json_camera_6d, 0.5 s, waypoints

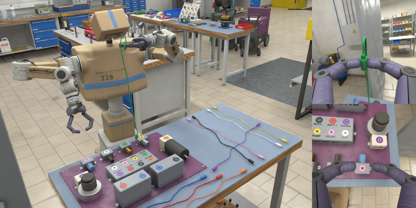R -350 136 1365, 34 93 -12, -82 23 -52, 26, tips 0 -21 130, 0 21 131. L -135 -242 1182, -62 28 -73, -78 -14 61, 6, tips 0 12 128, 0 -11 130. Base. Camera 906, -4 -90 -44
{"right": {"position": [-0.350, 0.136, 1.365], "rotation": [0.455, -0.277, -0.846, -0.824, 0.228, -0.518], "gripper": 0.026, "thumb": [0.000, -0.021, 0.130], "index": [0.000, 0.021, 0.131]}, "left": {"position": [-0.135, -0.242, 1.182], "rotation": [-0.071, -0.950, -0.305, -0.778, -0.138, 0.612], "gripper": 0.006, "thumb": [0.000, 0.012, 0.128], "index": [0.000, -0.011, 0.130]}, "base": [0.000, 0.000, 0.000]}

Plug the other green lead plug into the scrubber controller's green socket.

{"right": {"position": [-0.369, 0.133, 1.357], "rotation": [0.450, -0.248, -0.858, -0.836, 0.220, -0.502], "gripper": 0.026, "thumb": [0.000, -0.022, 0.130], "index": [0.000, 0.022, 0.130]}, "left": {"position": [-0.138, -0.278, 1.172], "rotation": [-0.042, -0.961, -0.272, -0.792, -0.134, 0.595], "gripper": 0.000, "thumb": [0.000, -0.010, 0.111], "index": [0.000, 0.022, 0.099]}, "base": [0.000, 0.000, 0.000]}
